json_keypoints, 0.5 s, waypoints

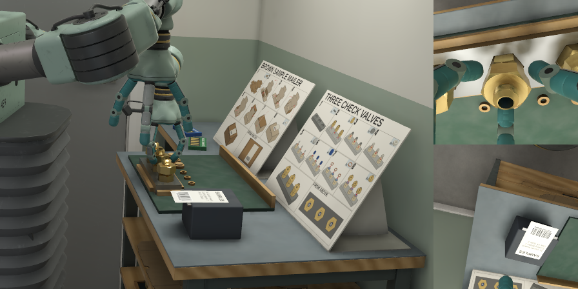R 403 -135 256, 0 0 -100, 0 100 0, 142, tips 0 -82 147, 71 41 147, -71 41 147. L 400 330 72, 0 0 -100, -59 81 0, 49, tips 0 33 147, 28 -16 147, -28 -16 147. Base. Camera 502 -1451 572, 2 97 -25, 100 0 7
{"right": {"points": [403.7, -134.8, 376.3, 403.0, -215.9, 256.3, 403.5, -53.8, 256.3], "thumb": [0.0, -81.8, 146.7], "index": [70.7, 40.8, 146.7], "middle": [-70.7, 40.8, 146.7]}, "left": {"points": [400.1, 329.9, 192.4, 379.9, 357.9, 72.4, 420.6, 301.6, 72.5], "thumb": [0.0, 32.9, 146.7], "index": [28.1, -16.4, 146.6], "middle": [-28.4, -16.3, 147.0]}, "base": [0.0, 0.0, 0.000]}

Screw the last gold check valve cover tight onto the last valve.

{"right": {"points": [403.5, -134.9, 376.3, 403.0, -216.0, 256.3, 403.5, -53.9, 256.3]}, "left": {"points": [400.0, 330.1, 192.8, 391.3, 349.8, 72.8, 408.8, 309.9, 72.9], "thumb": [0.0, 23.3, 146.7], "index": [20.6, -12.1, 146.6], "middle": [-23.6, -13.1, 146.2]}, "base": [-0.2, -0.1, 0.000]}
